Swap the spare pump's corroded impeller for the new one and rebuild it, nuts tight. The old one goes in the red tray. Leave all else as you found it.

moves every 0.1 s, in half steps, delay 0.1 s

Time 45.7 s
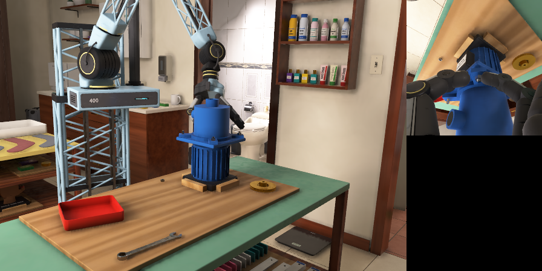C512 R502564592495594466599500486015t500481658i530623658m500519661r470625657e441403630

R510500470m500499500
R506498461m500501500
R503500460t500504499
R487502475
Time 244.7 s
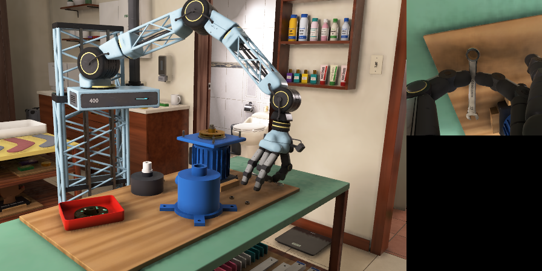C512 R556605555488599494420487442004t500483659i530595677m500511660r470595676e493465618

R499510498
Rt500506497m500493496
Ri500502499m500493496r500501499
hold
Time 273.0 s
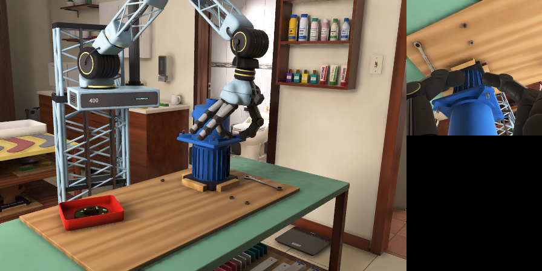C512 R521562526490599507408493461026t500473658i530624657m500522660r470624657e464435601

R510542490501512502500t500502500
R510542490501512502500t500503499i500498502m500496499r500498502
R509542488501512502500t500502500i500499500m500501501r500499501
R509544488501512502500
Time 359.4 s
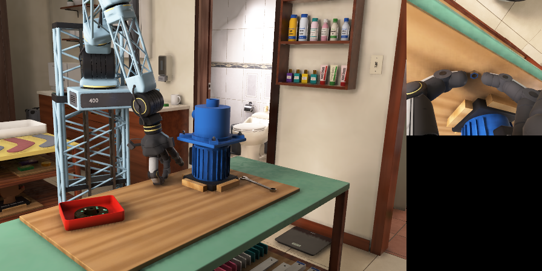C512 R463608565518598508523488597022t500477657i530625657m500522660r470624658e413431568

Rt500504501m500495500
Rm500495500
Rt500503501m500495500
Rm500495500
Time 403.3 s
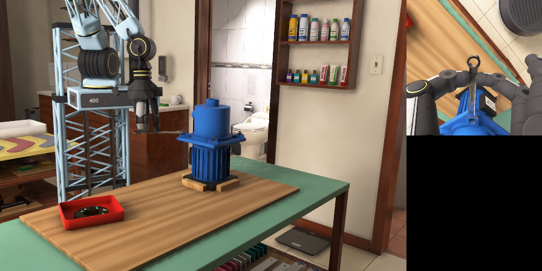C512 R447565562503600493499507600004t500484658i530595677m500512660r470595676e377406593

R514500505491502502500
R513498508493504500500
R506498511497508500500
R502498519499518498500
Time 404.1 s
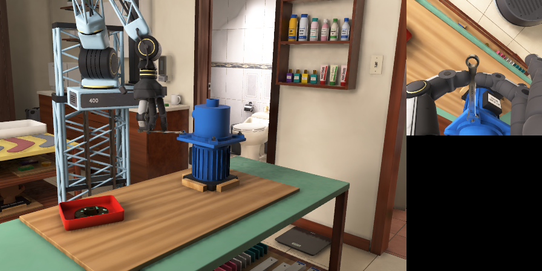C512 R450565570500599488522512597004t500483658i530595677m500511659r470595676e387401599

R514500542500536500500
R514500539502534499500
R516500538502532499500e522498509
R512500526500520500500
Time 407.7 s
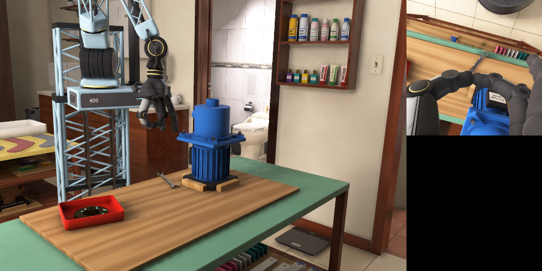C512 R452565581496599489553511584000t500487657i530596676m500506657r470595676e396398606

R490496497501522502500t500495500i500516491m500507501r500514493
R484494495504540502500t500488502i500522486m500515503r500522487
R478492491504554502500t500487502i500521486m500516503r500521487
R477490490504562502500t500491500i500515489m500512502r500516489
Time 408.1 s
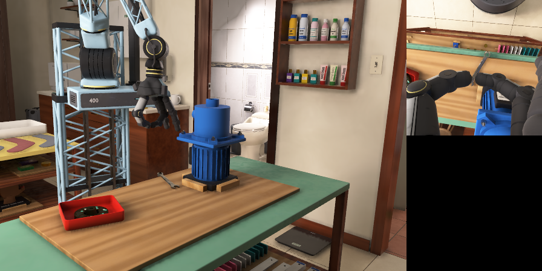C512 R450564580493599492569511571010t500482658i530612667m500515659r470611668e395398607

R476490491507566502500i500509493r500510492
R474490489507566502500t500499499i500506496m500501500r500506495
R473490487506566501500e483500500
R477490490507564500500
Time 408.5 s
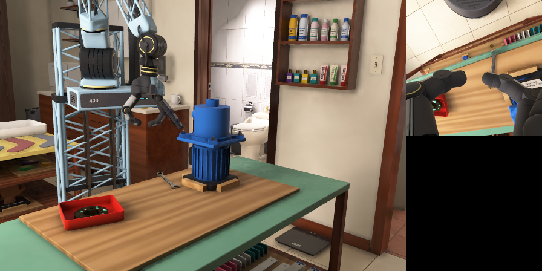C512 R444562578490599500594510532024t500475657i530625657m500523660r470624658e394397608

R478494491507564500500
R483500490506564498500
R491504492506564498500
R497508492505564496500
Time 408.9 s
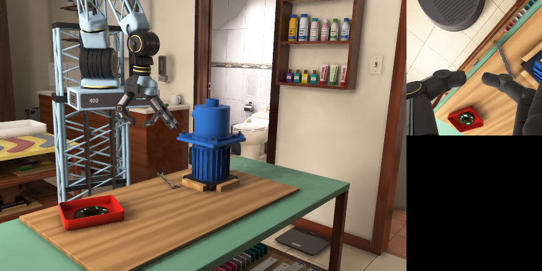C512 R440561576493599509599508486024t500475658i530624658m500522660r470625657e391397608

R503514490505564496500
R510520493505564496500
R515524494504564495500
R518528494504564495500
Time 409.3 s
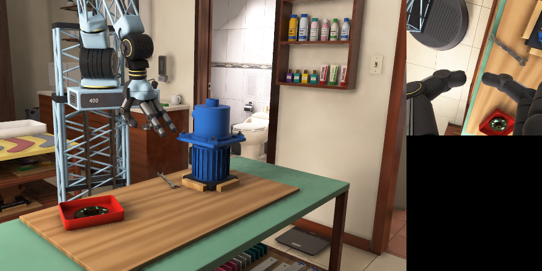C512 R442564575501599514582507443024t500475658i530624658m500522660r470625657e391399605

R521528494502564493500
R525530494502564493500
R525530494502564493500
R524532495500564493500
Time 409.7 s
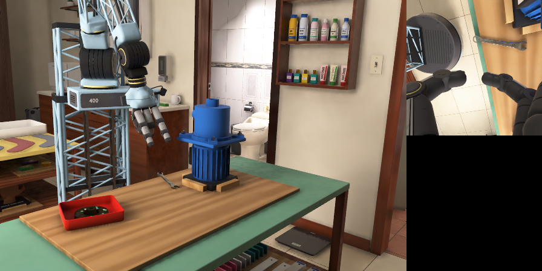C512 R447571574512598513547506412024t500475658i530624658m500522660r470625657e394401601

R524530495498564494500
R525530497498564494500
R525530496498564494500
R524532495497564492500
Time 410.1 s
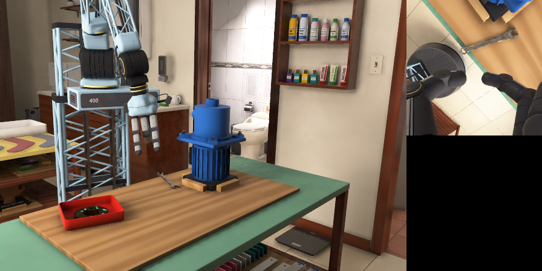C512 R452577572520598505501505400024t500475658i530624658m500522660r470625657e399404597

R525530497495564494500
R525532496495564494500
R528530497494564495500
R525532496495564496500
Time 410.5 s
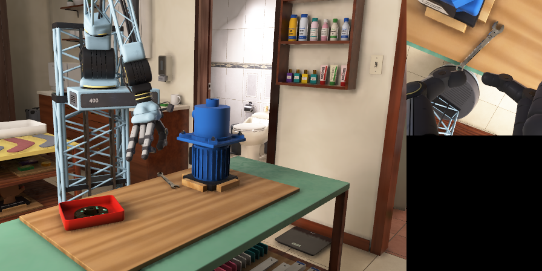C512 R457584571524597492456504410024t500475658i530624658m500522660r470625657e407407595

R524534499495564496500
R518542507493564498500
R509554518493560498500e567546470
R500554523494548499500e554550462
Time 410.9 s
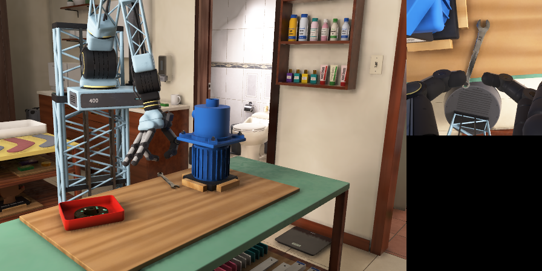C512 R461592571519596478420503440024t500475658i530624658m500522660r470625657e419412592

R496544521494532499500e538544464
R494524515497518500500
R498510507
hold
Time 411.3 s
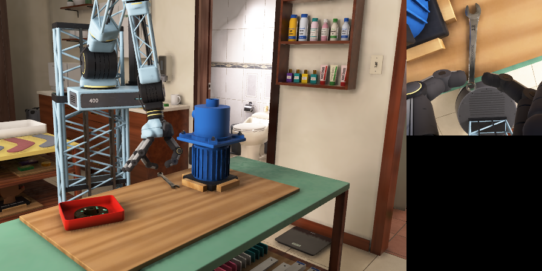C512 R461600575515595473409502458024t500475658i530624658m500522660r470625657e428420585

hold
R502504499
R503512500
R504524499500498500500
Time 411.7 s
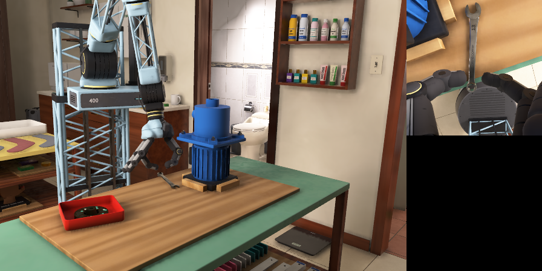C512 R461600575515595473409502458024t500475658i530624658m500522660r470625657e428421585

R504532499
R503530500
R503524500
R501518502
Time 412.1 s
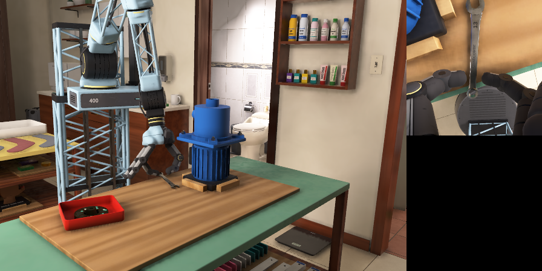C512 R462606575515595473410502457024t500475658i530624658m500522660r470625657e430427579

R500514500
R500508500
Rm500501501
R500506500
Rm500501502
Rt500501501m500500502
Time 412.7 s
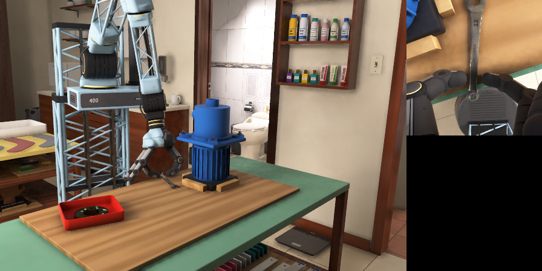C512 R462608575515595473410502457023t500476657i530624658m500522659r470625657e431430577

Rt500504501m500497501
hold
Rt500504501m500496501
Rt500503501m500497501
Rm500497501
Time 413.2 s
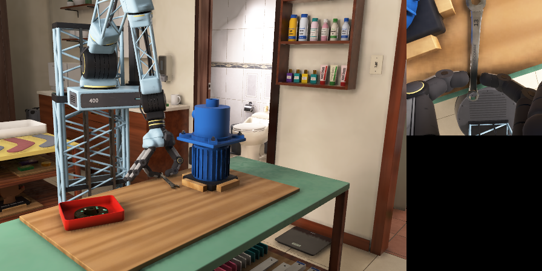C512 R462608575515595473410502457016t500480657i530624658m500519659r470625657e431430577

Rt500502501m500497501
Rt500502501m500497501
Rt500503501m500497501
Rm500497501
Rt500503501m500496501
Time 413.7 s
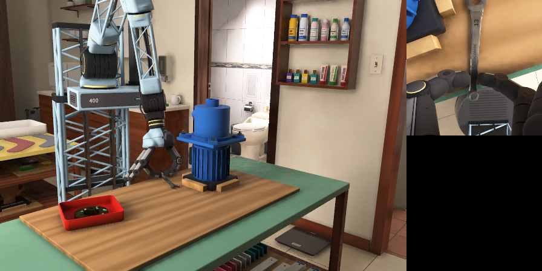C512 R462608575515595473410502457008t500482657i530624658m500514659r470625657e431430577

Rt500503501
Rt500498501m500501501
Rt500501499i500500499m500497498r500499501
Rt500503498i500496503m500493496r500495504
Rt500505497i500492506m500490495r500491508
Rt500505498i500492506
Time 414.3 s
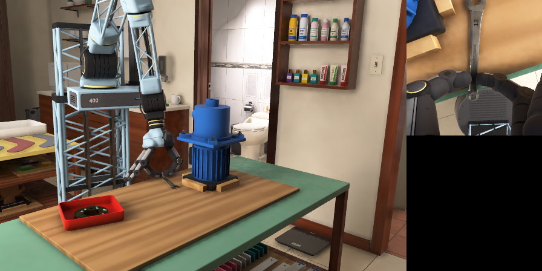C512 R462608575515595473410502457006t500483656i530620661m500513659r470624658e431430577

R500502500i500495504r500492506
R500500500i500498502r500492506
Rt500506497i500499501m500490495r500492506
R500500500i500498501r500492505
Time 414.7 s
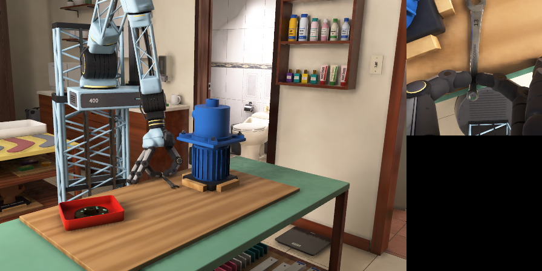C512 R462608575515595473410502457006t500483657i530610669m500513659r470613666e431430577

R500496500
R500492500i500498501m500489495r500498501
R500484500t500504499m500493497r500496502
R500476500r500495503
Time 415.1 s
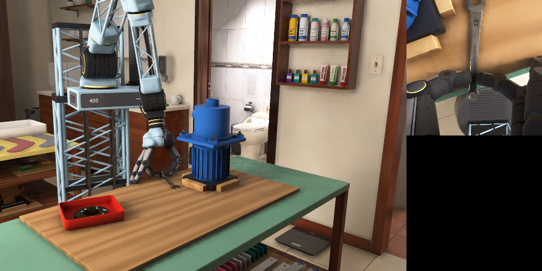C512 R462607575515595473410502457006t500483657i530605672m500512659r470605671e431429578

R500468500t500503499m500496498
R500468500
R500474500i500506496r500499500
R500484500
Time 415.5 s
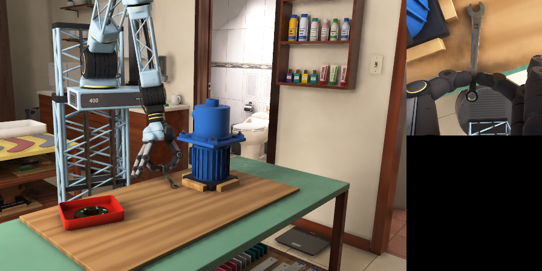C512 R462602575515595473410502457005t500483658i530603673m500512659r470601674e429423583

R500492500
Rt500504498m500495498r500498500
Rt500505498r500497501
Ri500504498m500493497r500496502
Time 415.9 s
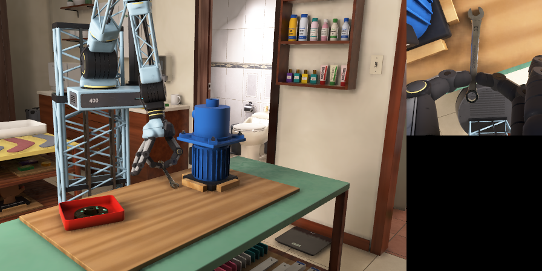C512 R462599575515595473410502457005t500483658i530605672m500512660r470600674e428420586

R498500497t500506497m500491496
R489496478500504503500m500491495r500497501
R478494454500510503500t500507496i500500499m500489494r500498501
R469498428499522506500i500497502m500490494
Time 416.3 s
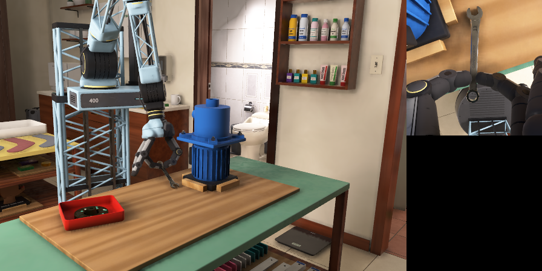C512 R461599573514595472409501458005t500484658i530608670m500512660r470596676e428420586

R462504411497534510500t500506497i500495503m500491495
R464508407496538511500t500505497i500494503m500492496r500499500
R466508413497538512500t500506497i500497501m500491495
R470510430498532511500i500498501
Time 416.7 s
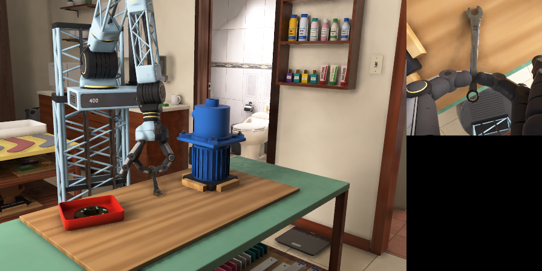C512 R454600556503595470403496477005t500484658i530603673m500512660r470595676e432420588

R481510452498524507500i500496502
R485512466498520507500e554522519
R485512469498518507500e552524516
R491512472499518506500t500505497i500497501m500493496e543524511
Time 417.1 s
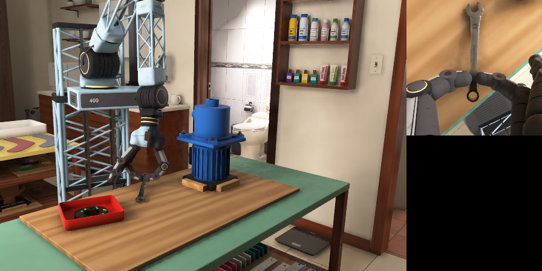C512 R448602545492595470401490497005t500484658i530599675m500512660r470594676e445424593

R492516479499514506500e529524498
R494522485498510504500t500503498i500499500m500495497r500503499e520524490
R495522494i500504498r500506498e517520490
R500518500i500506497r500508497e516516495
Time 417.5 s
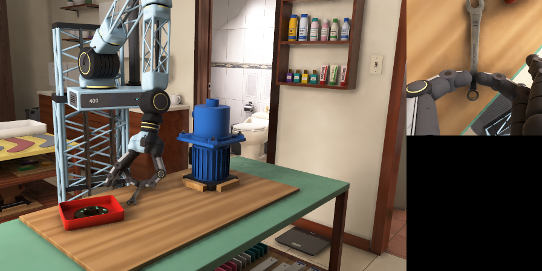C512 R446606540486594470401487507005t500484658i530596676m500512660r470594676e451429593

R500510500500500500500i500507497r500507497
Ri500505497m500494497
Rt500503499i500501499m500493496r500501499
Rt500504499i500498501m500492496r500499500
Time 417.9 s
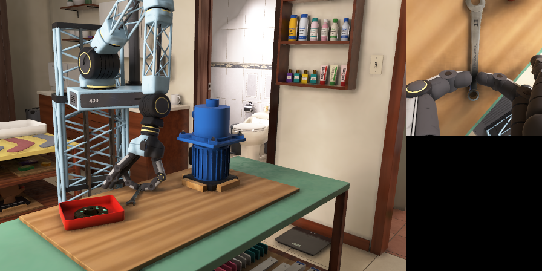C512 R446608540485594470401487508005t500484657i530603672m500513660r470603673e453431593

Rt500503499i500496502m500493496r500498501
Rt500501500i500499501m500497499r500500501
R500502500t500499500i500502499m500501500r500501500
R500500500
Rt500498500
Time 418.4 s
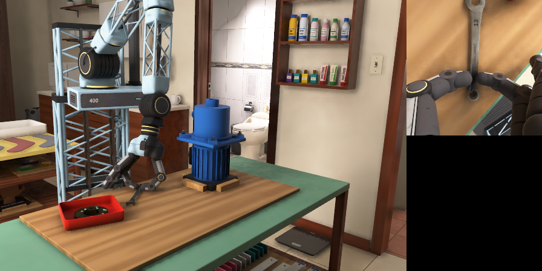C512 R446608540485594470401487508006t500484657i530602673m500513661r470603673e453431593

R501498502m500502500
R501496502t500496500m500503500
R501486502t500493500i500505497m500507500r500505497
R500474500t500493501i500513492m500508500r500513491
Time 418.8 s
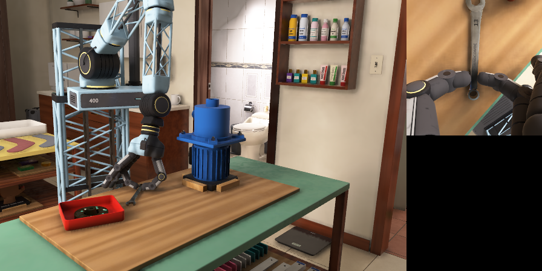C512 R446607540485594470401487507010t500482657i530603672m500516661r470603673e453431593

R501474502502488499500i500516489r500514490
R501484504504476499500i500515489r500514490e474480499
R502490506504468499500i500510492r500511491e457482482
R500490503504462499500i500506495r500508494
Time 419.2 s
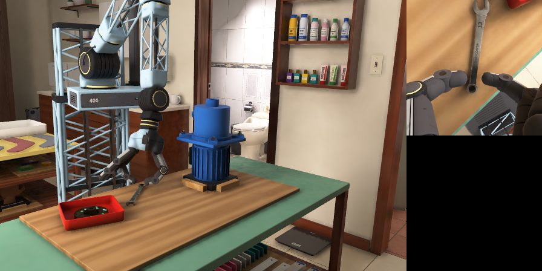C512 R447603541489595470401487496023t500476658i530619661m500523661r470618662e449426594

R498492504506454498500i500504497r500505496
R501492504506448498500
R498492504506444498500
R498492504509438498500
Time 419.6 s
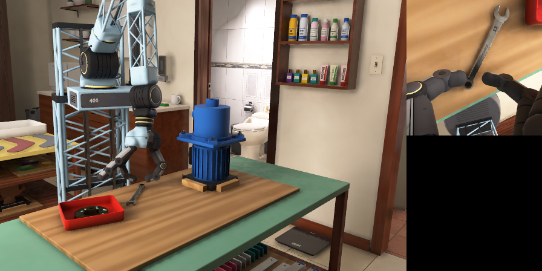C512 R447601541499596471408488462024t500475658i530625657m500523661r470625657e436423588

R500492503509436498500
R500490503507436500500
R497492502508436501500
R498494501507434502500
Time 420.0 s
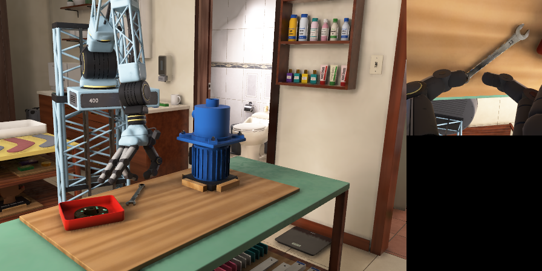C512 R447599542510597479435491425024t500475658i530625657m500523661r470625657e422420582

R502496499508434504500
R500496497508436504500
R500498497506436505500
R499500496504436505500
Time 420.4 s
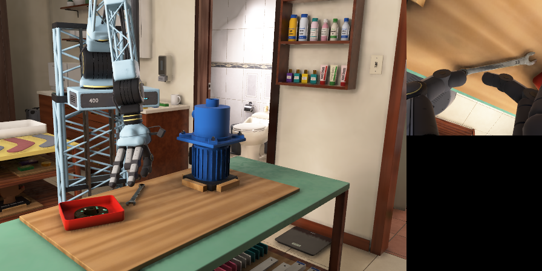C512 R447598542515598490477494403024t500475658i530625657m500523661r470625657e417420580

R499502496504436505500
R501500494502436506500
R502502496503436508500
R502502496500436507500
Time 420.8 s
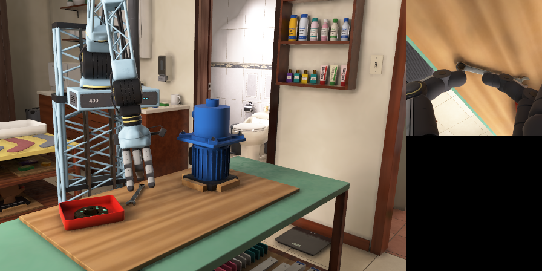C512 R447599542513599499525496403024t500475658i530625657m500523661r470625657e415422578

R502502496500436507500
R501502494500434507500
R502502496500434507500
R502502496498436507500
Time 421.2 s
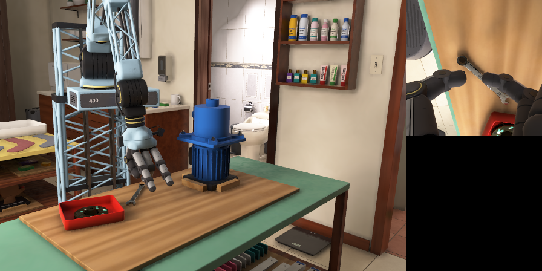C512 R447599541507600504567499426024t500475658i530625657m500523661r470625657e416424576

R500502497495436506500
R500502497495436506500
R502502496496438505500
R502502496495442504500
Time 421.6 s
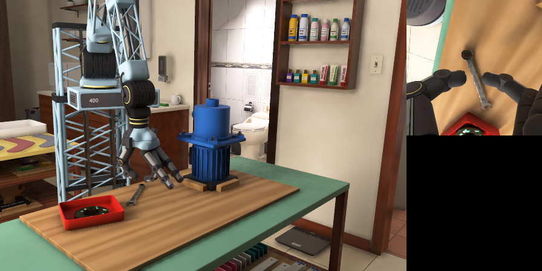C512 R447600540500600503593501464024t500475658i530625657m500523661r470625657e417425576

R500502497495456504500
R500500500497472502500
R500500500498488501500
R499500498
